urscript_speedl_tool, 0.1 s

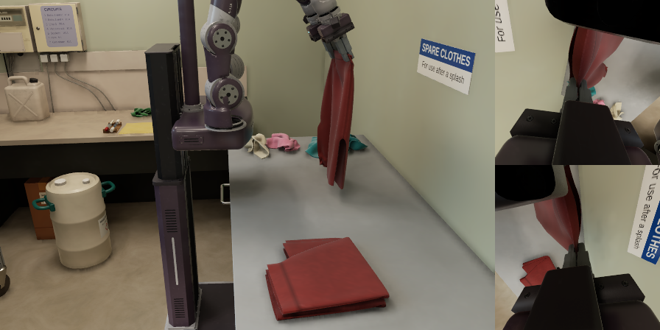R 312 220 1411, 46 89 6, 88 -46 12, 6. L 294 230 1543, 46 89 7, -88 46 -12, 7. Base. Camera 1534, -1 38 92, 100 2 0

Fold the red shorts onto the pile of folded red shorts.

speedl(in_tool([0.000, 0.000, 0.000, 0.00, 0.00, 0.00]), a=5) # right
rq_move(241) # right
speedl(in_tool([0.000, 0.000, 0.000, 0.00, 0.00, 0.00]), a=5) # left
rq_move(249) # left
set_base([-0.101, -0.239, 0.00])
